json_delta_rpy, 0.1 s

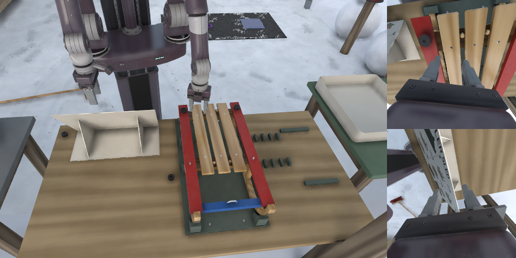R 290 -231 354, 0 0 -100, 95 -31 0, 52. L 365 177 224, 1 0 -100, 54 84 0, 52. Base. Camera 1109 -171 994, -61 27 -74, 37 93 3

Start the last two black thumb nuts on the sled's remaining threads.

{"right": {"position": {"x": -0.8, "y": -2.0, "z": -0.2}, "rotation": {"roll": 0.1, "pitch": 0.0, "yaw": 0.0}}, "left": {"position": {"x": -0.7, "y": -1.8, "z": 0.6}, "rotation": {"roll": 0.1, "pitch": -0.1, "yaw": 0.0}}, "base": {"forward": 2.6, "left": 7.5, "turn_left": -0.8}}
